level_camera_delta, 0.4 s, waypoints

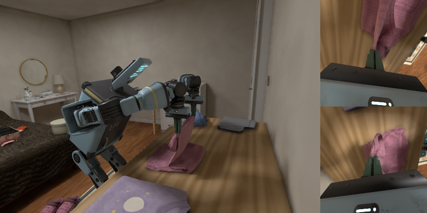R 75 326 821, 0 100 0, -90 0 43, 4. L 200 323 1086, 0 100 0, -91 0 42, 2. Base. Camera 1333, -1 24 97, 100 4 0

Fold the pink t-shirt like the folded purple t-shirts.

R508500497500500499501 L508499496500500499502
